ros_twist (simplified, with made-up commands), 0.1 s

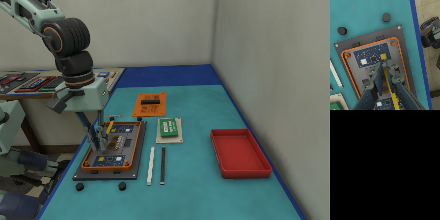R 401 -306 62, 1 -1 -100, -92 40 -1, 9. Base. Camera 435 -749 400, 30 80 -52, 93 -38 -4

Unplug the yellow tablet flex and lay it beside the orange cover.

twist: {linear: {x: 0.085, y: 0.194, z: 0.006}, angular: {x: 0.00, y: 0.00, z: 0.00}}
gripper: {position: 0.000}
cmd_vel: {linear: {x: 0.000, y: 0.000}, angular: {z: 0.00}}
